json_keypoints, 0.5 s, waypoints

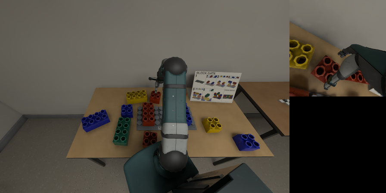R 615 -253 150, -12 21 -97, 78 -58 -22, 96, tips 15 -12 123, 21 106 124, 4 107 125. Base. Camera 11 141 856, 60 -27 -75, -41 -91 0
{"arm": {"points": [629.5, -277.4, 266.3, 569.2, -218.8, 162.8, 659.8, -286.3, 136.8], "thumb": [14.7, -12.4, 122.9], "index": [21.2, 106.1, 124.1], "middle": [4.0, 106.7, 125.3]}, "base": [0.0, 0.0, 0.000]}

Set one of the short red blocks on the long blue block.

{"arm": {"points": [629.3, -278.4, 186.2, 569.3, -219.9, 82.6, 660.0, -287.4, 56.9], "thumb": [14.8, -13.0, 123.1], "index": [21.3, 105.4, 124.0], "middle": [4.1, 107.4, 125.2]}}
